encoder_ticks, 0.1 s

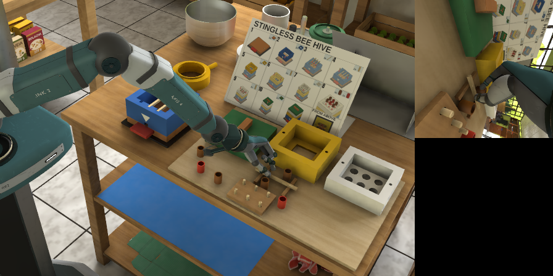R joints -50 61 81 -15 -57, 544 552 47, 68 2 -74, -4 100 0, 5, tips 15 32 125, 16 62 125, 6 43 74. Torso joints 708. Base. Camera 992 -389 1053, -44 61 -66, 79 61 4
1476,2737,2968,1874,1401,5,15,32,125,16,62,125,6,43,74,708,0,0,2048

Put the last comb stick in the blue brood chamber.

1476,2752,2960,1869,1406,5,15,32,125,16,62,125,6,43,74,708,0,0,2048
